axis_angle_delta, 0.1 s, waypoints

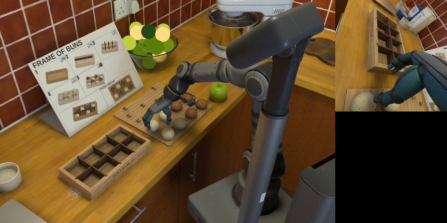R 416 156 86, 0 0 -100, 25 97 0, 56, tips 12 5 104, 20 73 105, 5 73 105. Base. Camera -422 614 927, 67 -39 -63, -51 -86 0

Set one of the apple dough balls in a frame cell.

position: -0.2 -3.8 -1.2; rotation: 0.00 0.00 -1.00 8.5; gripper: 5.6; thumb: 0.0 0.0 0.0; index: 0.0 0.0 0.0; middle: 0.0 0.1 0.0
base: 0.1 0.0 0.0
